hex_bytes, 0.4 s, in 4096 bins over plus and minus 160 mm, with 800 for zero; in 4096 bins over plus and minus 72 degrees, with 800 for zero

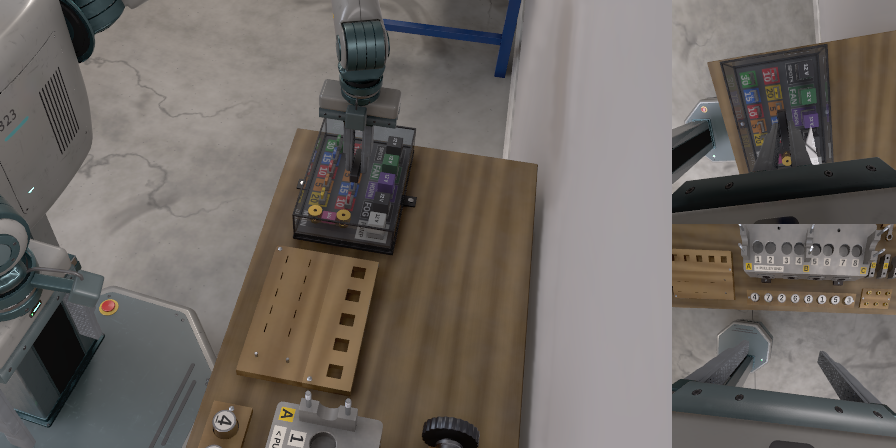R -301 769 415, 0 100 0, -32 0 -95, 128. L 41 1020 983, -1 100 0, 98 1 -21, 15. Camera 1085, 0 77 64, 100 0 0

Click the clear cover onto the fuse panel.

8008008008008008000008027FC859800800800FFF
